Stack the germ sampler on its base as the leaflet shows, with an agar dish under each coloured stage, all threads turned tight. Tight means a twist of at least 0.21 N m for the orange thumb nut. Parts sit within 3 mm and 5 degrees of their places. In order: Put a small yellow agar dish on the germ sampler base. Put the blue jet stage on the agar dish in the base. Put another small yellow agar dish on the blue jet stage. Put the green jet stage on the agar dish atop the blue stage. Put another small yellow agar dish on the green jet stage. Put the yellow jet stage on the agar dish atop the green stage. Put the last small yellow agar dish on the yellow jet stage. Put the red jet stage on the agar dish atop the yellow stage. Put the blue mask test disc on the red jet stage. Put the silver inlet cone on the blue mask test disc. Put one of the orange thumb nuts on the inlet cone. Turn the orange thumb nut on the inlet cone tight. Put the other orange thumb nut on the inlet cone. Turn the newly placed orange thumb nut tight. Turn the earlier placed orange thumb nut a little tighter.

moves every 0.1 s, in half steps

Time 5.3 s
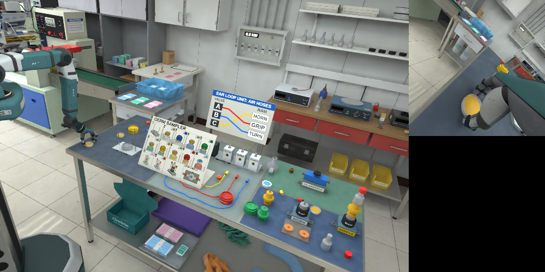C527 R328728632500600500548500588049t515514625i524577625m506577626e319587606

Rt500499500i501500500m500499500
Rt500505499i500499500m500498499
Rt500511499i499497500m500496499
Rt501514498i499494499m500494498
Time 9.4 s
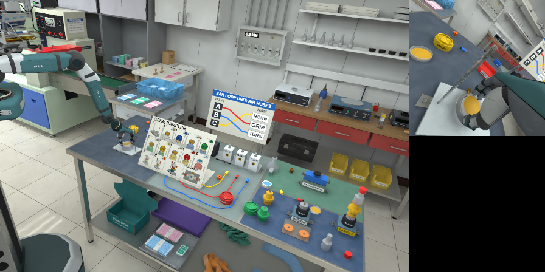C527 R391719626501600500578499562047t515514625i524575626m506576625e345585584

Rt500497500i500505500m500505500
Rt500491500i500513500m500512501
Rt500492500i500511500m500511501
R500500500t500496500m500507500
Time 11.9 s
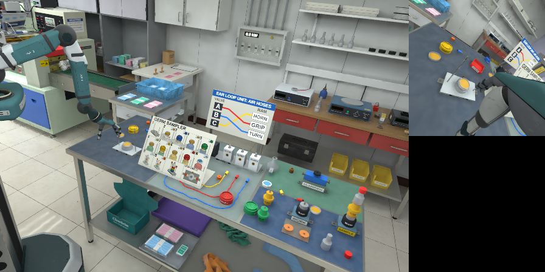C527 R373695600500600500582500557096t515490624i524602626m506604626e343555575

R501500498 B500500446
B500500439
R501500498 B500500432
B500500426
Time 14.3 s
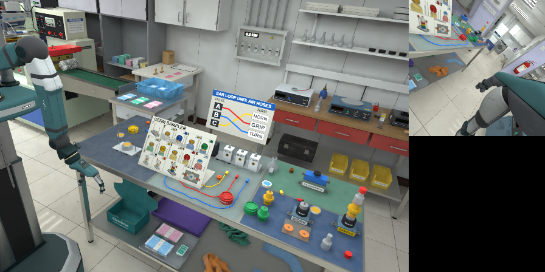C527 R387696488500600500595500470096t515490624i524602626m506604626e348555496

B458500500
B451500500
B444500501
B439500501
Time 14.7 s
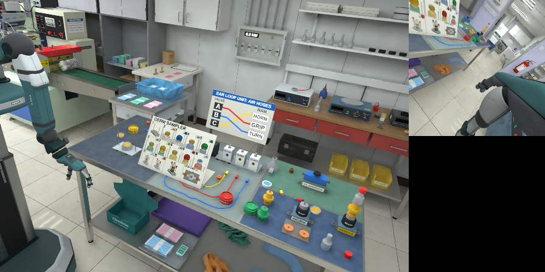C527 R370695497500600500595500470096t515490624i524602626m506604626e331555505

B434500500
B430500500
B428500500
B427500500
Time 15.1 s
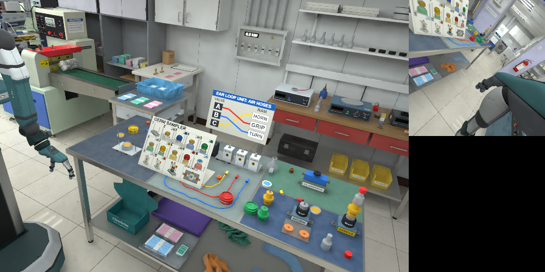C527 R344695509500600500595500470096t515490624i524602626m506604626e305555518

B427500500
B428500501
B431500501
B435500500
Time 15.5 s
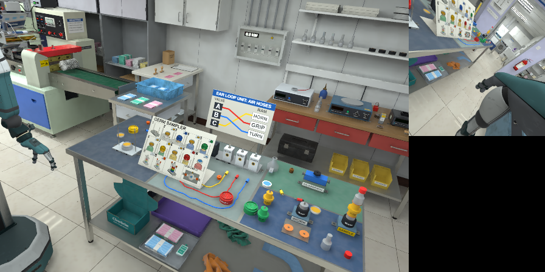C527 R317695523500600500595500470096t515490624i524602626m506604626e278555531

B440500500
B446500500
B453500500
B461500500
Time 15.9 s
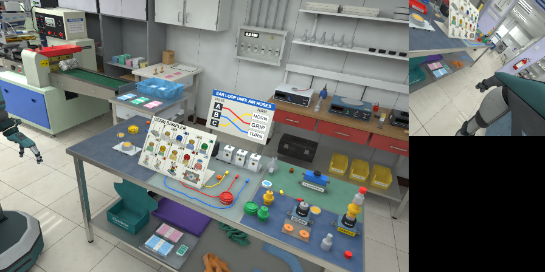C527 R297695533500600500595500470096t515490624i524602626m506604626e258555541

B469500500
B478500500
B488500500
hold
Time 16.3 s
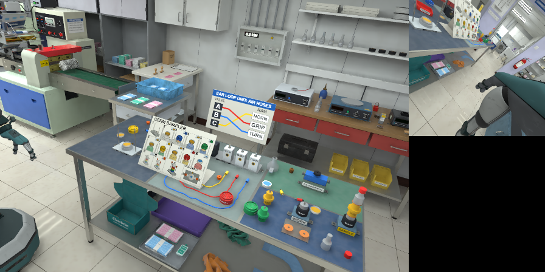C527 R288695538500600500595500470096t515490624i524602626m506604626e249555546

hold
hold
hold
hold
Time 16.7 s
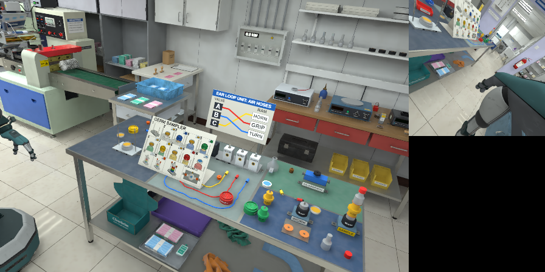C527 R288695537500600500595500470096t515490624i524602626m506604626e249555546

B500500501
B500500506
B500500514
B500500522
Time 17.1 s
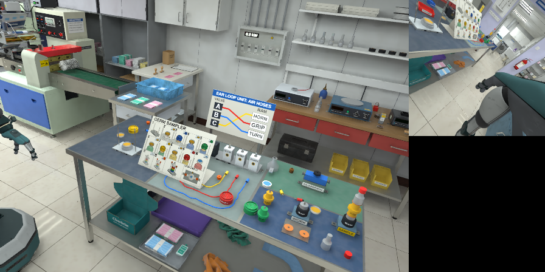C527 R289695539500600500596500472096t515490624i524602626m506604626e250555547

B500500530
B500500537
R500500500 B500500544
R499500502 B500500550
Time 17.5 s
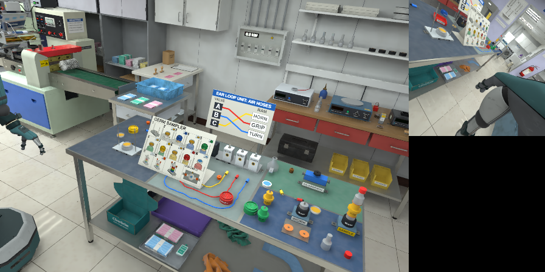C527 R292695553500600500598500481096t515490624i524602626m506604626e252555556

B500500557
R501500503 B500500563
B500500568
B500500572
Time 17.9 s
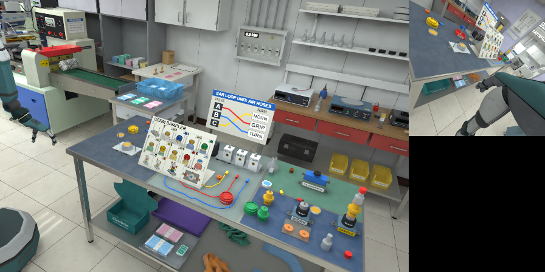C527 R294695576500600500600500499096t515490624i524602626m506604626e254555573

B500500577
B500500581
B500500584
B500500586
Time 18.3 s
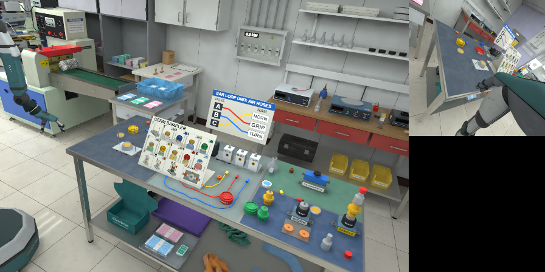C527 R290695607500600500598500522096t515490624i524602626m506604626e252555594

B500500587
B500500588
B500500588
B500500587
